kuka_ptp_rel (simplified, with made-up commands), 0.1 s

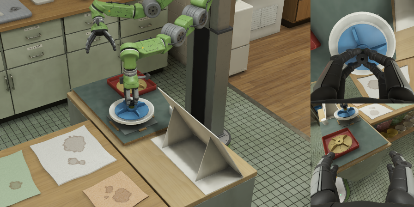R joints 21 -28 71 59 91 -113 54, 516 -146 155, 36 72 -59, 88 -48 -5, 126, tips 18 -74 147, 18 74 147, -18 74 147, -18 -74 147. L joints 16 35 30 36 45 -127 -83, 633 353 125, 0 0 -100, 38 93 0, 4, tips 19 10 146, 18 -10 146, -18 -9 145, -18 10 146. Torso joints 738. Base. Camera 1585 1968 1353, -47 -69 -55, -83 56 0

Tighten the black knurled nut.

L: PTP_REL {A1 0.00, A2 0.72, A3 -1.61, A4 1.12, A5 0.43, A6 -0.57, A7 -12.54}
L: GRIP(0.0)
